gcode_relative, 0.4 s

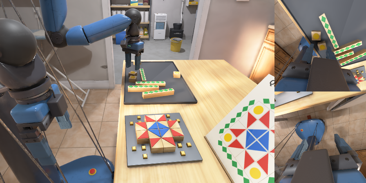R 171 -228 108, 10 0 -99, 0 -100 0, 94. L 343 282 79, 0 0 -100, 80 -60 0, 45. Base. Camera 348 -501 406, 2 85 -52, 100 -2 1

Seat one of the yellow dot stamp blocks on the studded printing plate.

T2 G91 G1 X-3.0 Y28.8 Z-13.1 A0.0 B0.0 C7.7 S44.8
